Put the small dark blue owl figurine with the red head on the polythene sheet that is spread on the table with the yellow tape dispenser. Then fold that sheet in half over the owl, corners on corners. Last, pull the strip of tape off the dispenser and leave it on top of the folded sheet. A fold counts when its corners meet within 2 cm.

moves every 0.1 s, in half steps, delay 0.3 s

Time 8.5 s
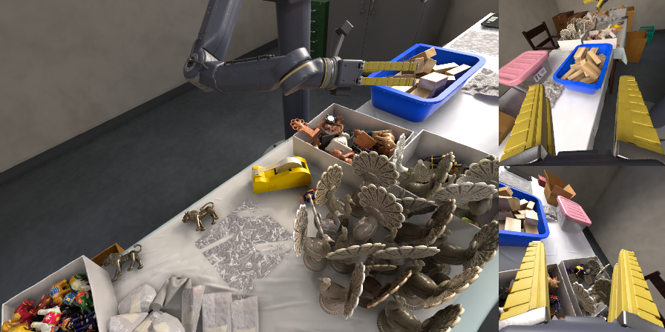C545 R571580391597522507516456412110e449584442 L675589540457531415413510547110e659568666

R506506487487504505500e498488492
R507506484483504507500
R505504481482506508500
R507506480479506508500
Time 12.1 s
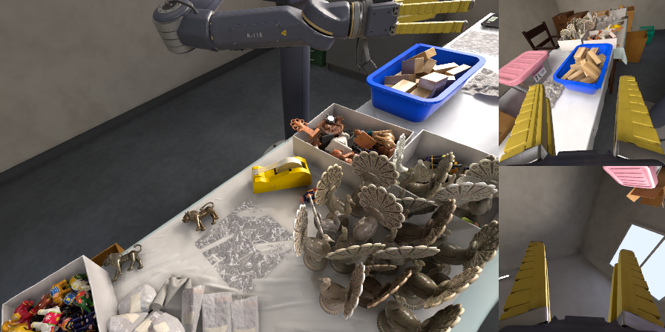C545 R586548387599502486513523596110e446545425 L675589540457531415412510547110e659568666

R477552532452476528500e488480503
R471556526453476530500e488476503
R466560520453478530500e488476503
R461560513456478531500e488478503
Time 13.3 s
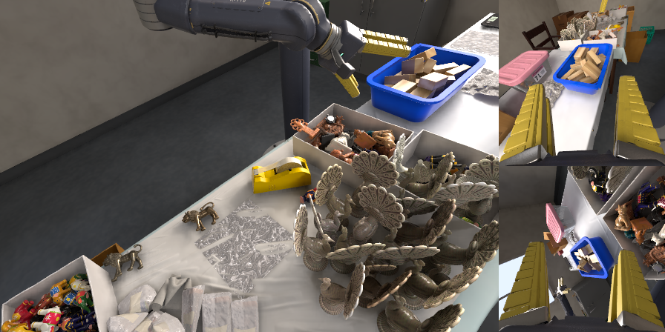C545 R564583398579562502439577521110e438531427 L675589540457531415412510547110e659568666

R440534468469490530500
R442528469471490529500e490484506
R444524468472492528500e491484505
R446520467473494525500e490488506
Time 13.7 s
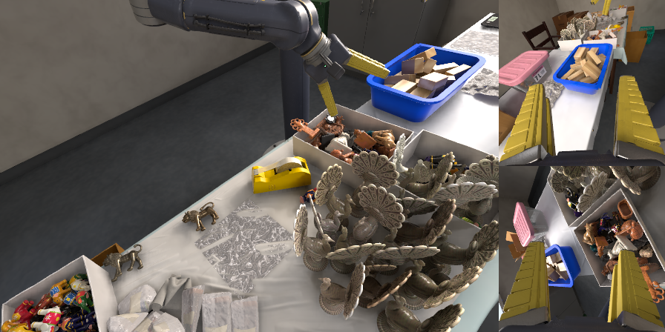C545 R551592392563577490422563496110e435529428 L675589540457531415412510547110e659568666

R444516468475494524500
R448512468477494523500
R454510469478496522500
R455506471480496521500
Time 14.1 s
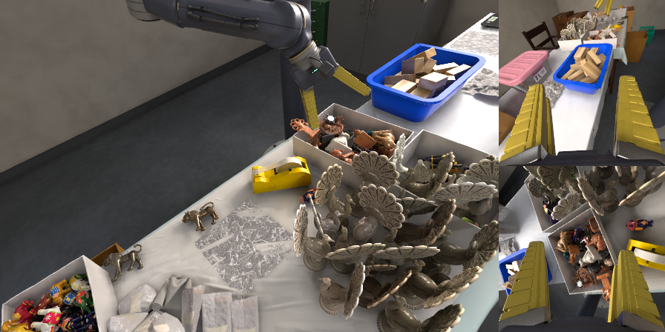C545 R538597385548584477413544479110e432526430 L675589540457531415412510547110e659568666

R456502473482496520500e493490504
R461500474482498517500e495490503
R465500476484498516500e495494503
R467500480486498515500e495496503
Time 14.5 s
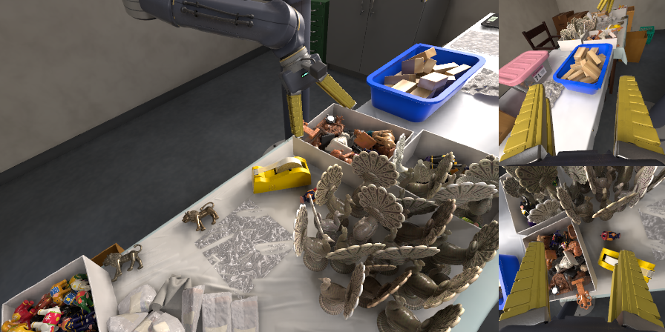C545 R528599379536587465408526470110e430525431 L675589540457531415412510547110e659568666

R473496481487498513500
R476496484488500512500
R479498484490500511500
R483498487491500508500
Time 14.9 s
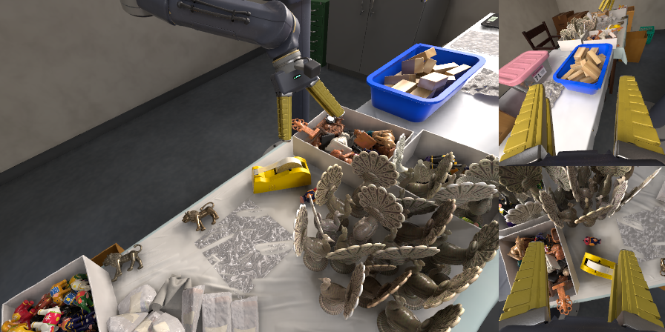C545 R520598374527585455407511466110e428524432 L675589540457531415412510547110e659568666

R486498492494500506500
R490498494496500505500
R492498495
R496500498498500501500
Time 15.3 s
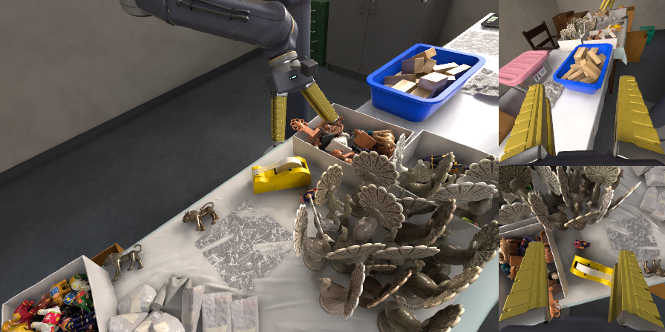C545 R516598371521583449406503465110e428523433 L675589540457531415412510547110e659568666

R499500498498500501500
R500500500
hold
hold
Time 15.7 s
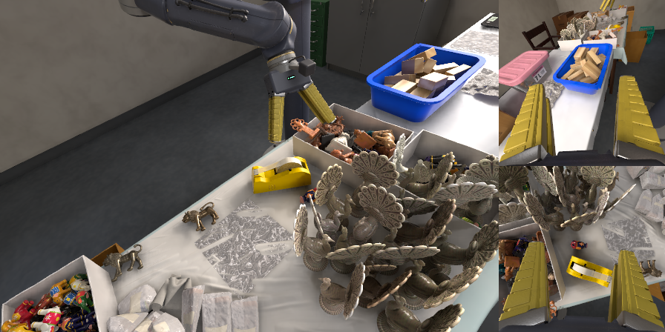C545 R515597370520583448406500465110e427523433 L675589540457531415412510547110e659568666

R502512503
R504526507499502503491
R509548511497504506500
R514568515496504509486e540514474
R514582512497504511500e549518469
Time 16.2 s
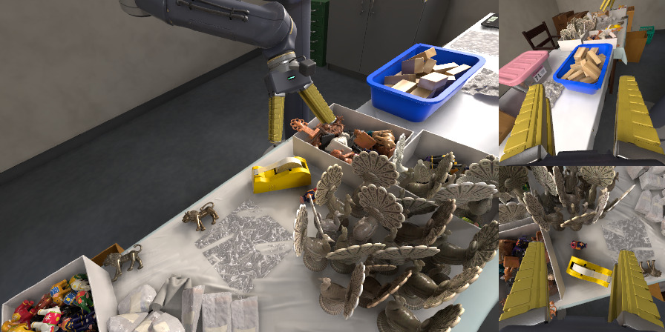C545 R515598370519583448406500465110e427524433 L675589540457531415412510547110e659568666

R514584501496504509486
R512584488497504506500
R507578477
R506568471
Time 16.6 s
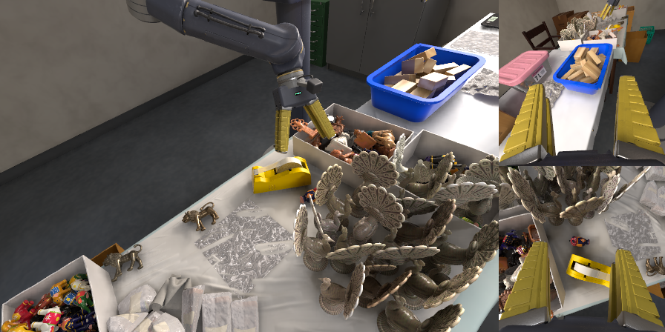C545 R517612373513583445406493468097e435527428 L675589540457531415412510547110e659568666

R506558471
R503542477
R502526487e517508493
R500510493
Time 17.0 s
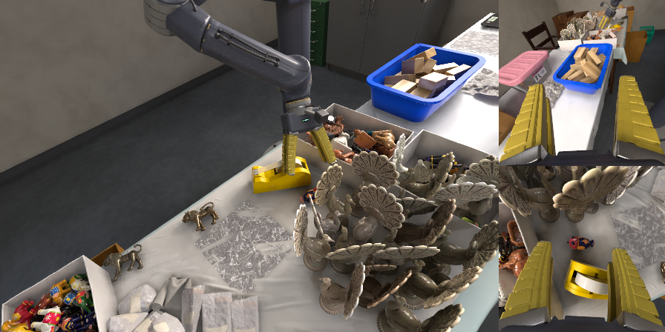C545 R519629368509582444405490470094e444534424 L675589540457531415413510547110e659568666

hold
hold
hold
R501506495
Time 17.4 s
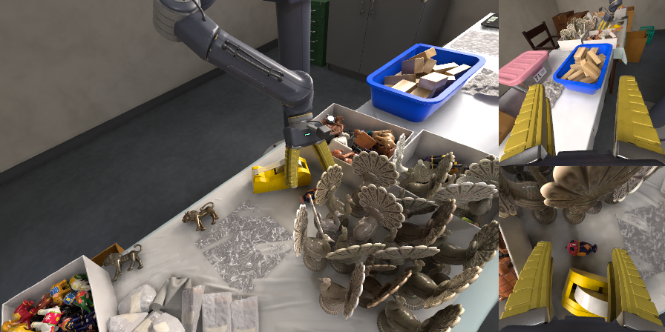C545 R520635365509582444405490470094e448537422 L675589540457531415412510547110e659568666

R501516490
R503530482
R504538475
R504536475
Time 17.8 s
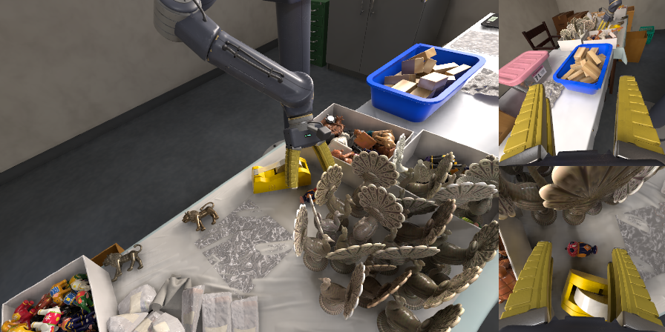C545 R520636364509582444405490470094e449537422 L675589540457531415412510547110e659568666

R504528479
R502518487
R501510495
R499504498
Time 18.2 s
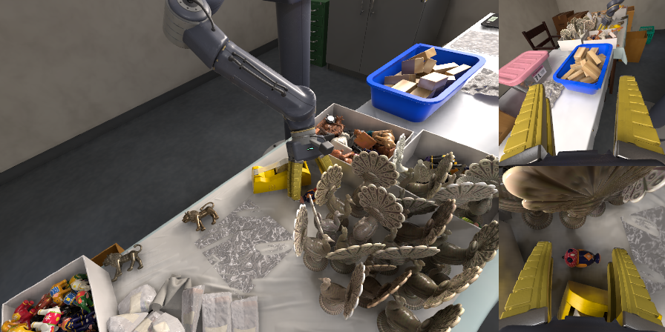C545 R521644359509582444405490470094e453541421 L675589540457531415412510547110e659568666

hold
R500500500500500500475
hold
hold
hold
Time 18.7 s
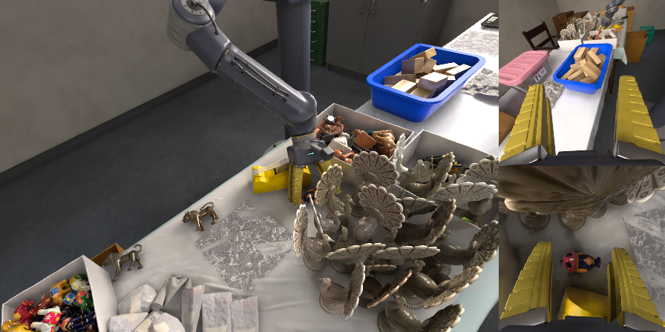C545 R521646358509582444405490470094e455543421 L675589540457531415413510547110e659568666

hold
hold
hold
R500500500500500500495
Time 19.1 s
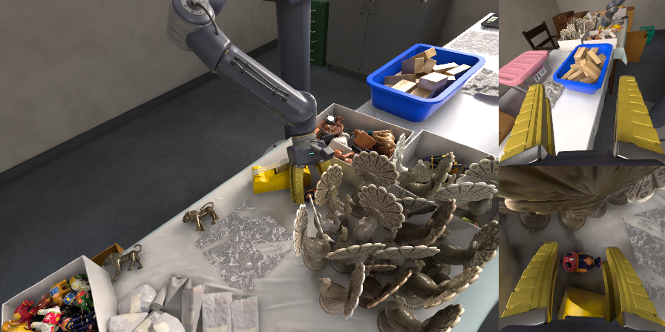C545 R521646358509582444405490470072e455543421 L675589540457531415412510547110e659568666

hold
hold
hold
hold
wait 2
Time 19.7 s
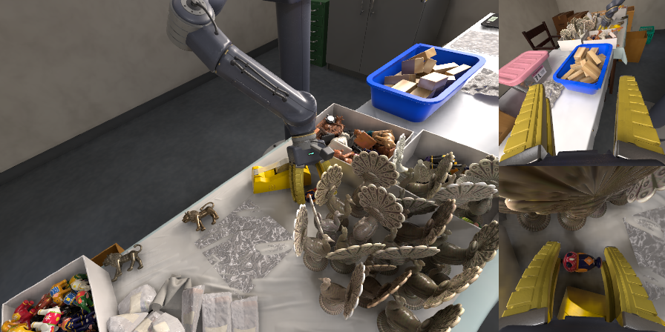C545 R521646358509582444405490470072e455543421 L675589540457531415412510547110e659568666

R500494504
R497484506
R485470506500502500500
R475464505500504500500
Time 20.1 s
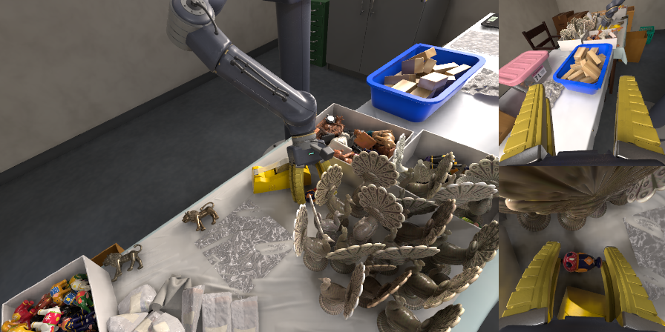C545 R521646358509582444405490470071e455543421 L675589540457531415412510547110e659568666

R471470498500504500500e477476504
R474484492500504500500
R483494491
R494498497501502502500
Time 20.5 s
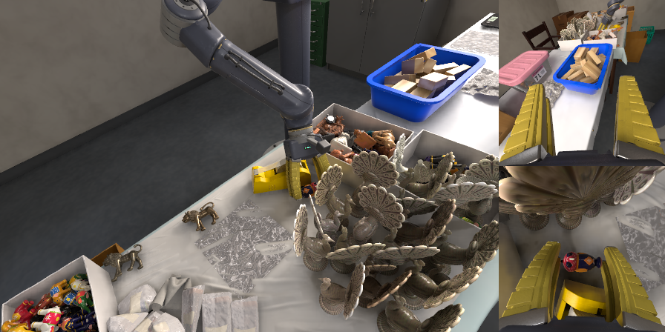C545 R518640359509582444405490471071e450540422 L675589540457531415413510547110e659568666

hold
hold
R488500495500506500500
R473500486500512500500
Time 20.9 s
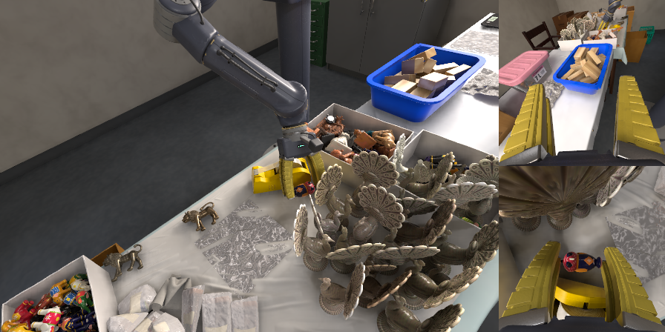C545 R514638358507582444404490473071e448538422 L675589540457531415412510547110e659568666

R452498475500520500500
R437498465500528500500
R431498462497534499500
R434498462497536499500
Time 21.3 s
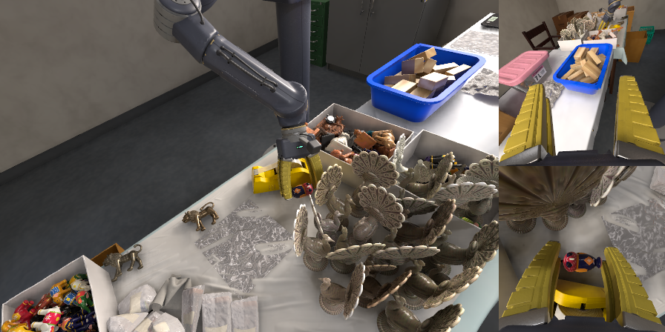C545 R512638357504583444403490477071e448538422 L675589540457531415412510547110e659568666

R440498466498536501500e511500496
R446500467498536501500e518500492
R449500469497538502500
R450502471497536502500
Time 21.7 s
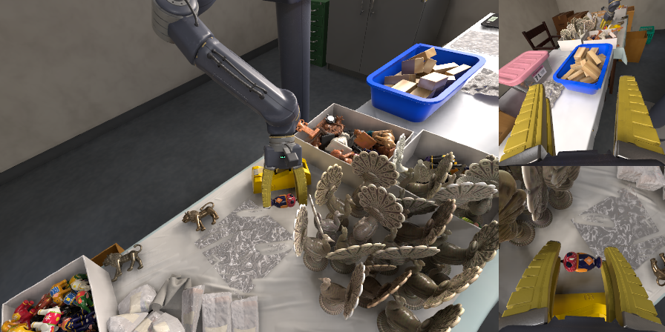C545 R498638349492582443400490501071e446538423 L675589540457531415412510547110e659568666

R449502469497536502500
R448502468497536502500
R450504467498536501500
R446504464498536501500
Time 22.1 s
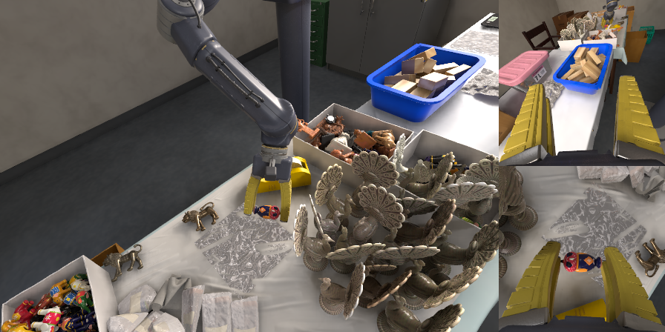C545 R486638342476581447405490528071e450539422 L675589540457531415412510547110e659568666

R445504463497536502500
R444506461497536502500
R446508460497534502500
R450508462498532504500
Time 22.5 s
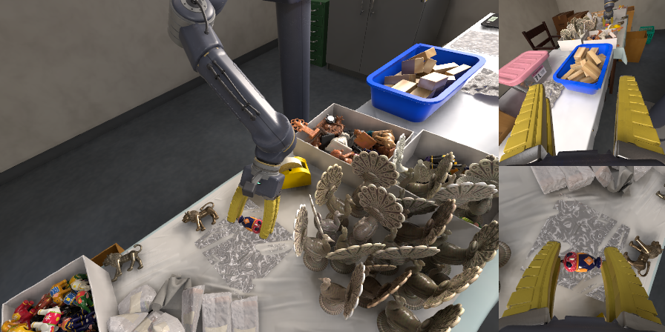C545 R475639334462580454416490553071e457543420 L675589540457531415412510547110e659568666

R462512471498524504500
R479520484497514502500
R490520492498506501500
R496514498
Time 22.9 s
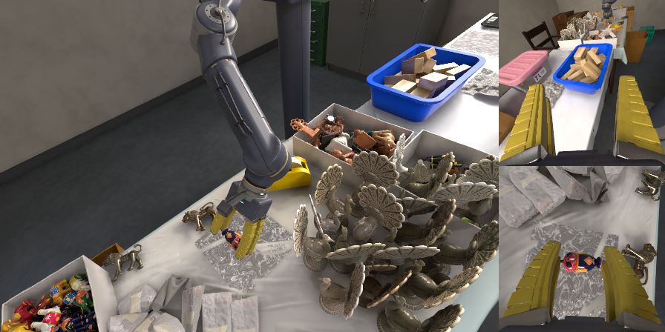C545 R463641326450579465433490573071e470551418 L675589540457531415412510547110e659568666

R501506497498500501500
hold
hold
R501500502
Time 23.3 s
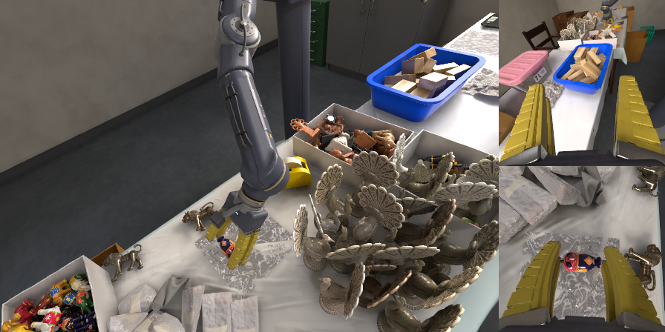C545 R460645324447579468438490578071e481559419 L675589540457531415412510547110e659568666

hold
hold
R500500500502500499516
hold
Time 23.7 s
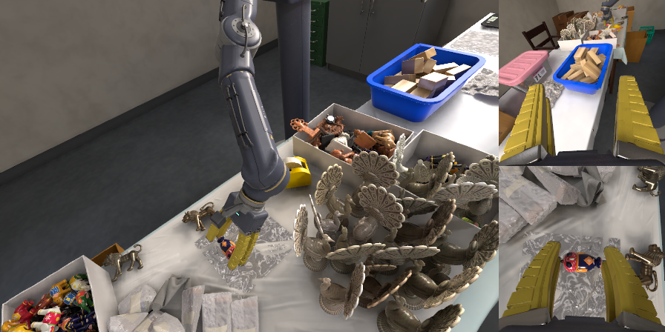C545 R460645324447578467438491578071e481559419 L675589540457531415412510547110e659568666

hold
hold
hold
hold
